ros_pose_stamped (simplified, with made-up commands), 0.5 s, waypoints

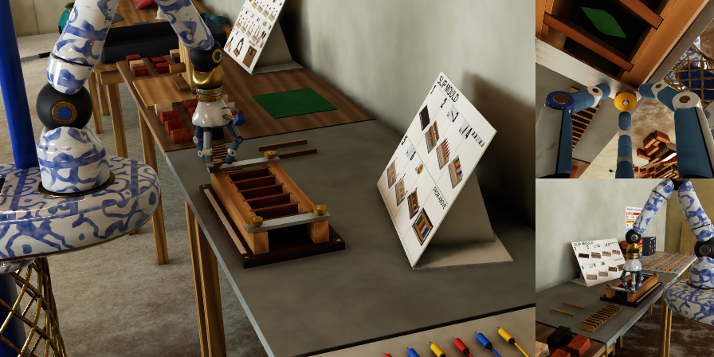R 365 145 947, 0 0 -100, -99 -14 0, 43, tips 0 -29 146, 25 15 147, -25 15 146. Base. Camera 257 -1726 1638, 11 92 -37, 99 -15 -7
pose: {position: {x: 0.3647, y: 0.1446, z: 0.9468}, orientation: {x: 0.756, y: -0.654, z: -0.001, w: 0.000}}
gripper: {position: 0.0425}
thumb: {thumb_x: 0.0000, thumb_y: -0.0291, thumb_z: 0.1463}
index: {index_x: 0.0252, index_y: 0.0151, index_z: 0.1467}
middle: {middle_x: -0.0253, middle_y: 0.0148, middle_z: 0.1465}
base: {forward: 0.0000, left: 0.0000, turn_left: 0.000}

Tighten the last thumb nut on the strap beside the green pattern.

pose: {position: {x: 0.3645, y: 0.1440, z: 0.9464}, orientation: {x: 0.769, y: -0.640, z: 0.000, w: 0.002}}
gripper: {position: 0.0355}
thumb: {thumb_x: 0.0000, thumb_y: -0.0241, thumb_z: 0.1463}
index: {index_x: 0.0207, index_y: 0.0116, index_z: 0.1467}
middle: {middle_x: -0.0208, middle_y: 0.0123, middle_z: 0.1465}
base: {forward: 0.0000, left: -0.0001, turn_left: 0.000}
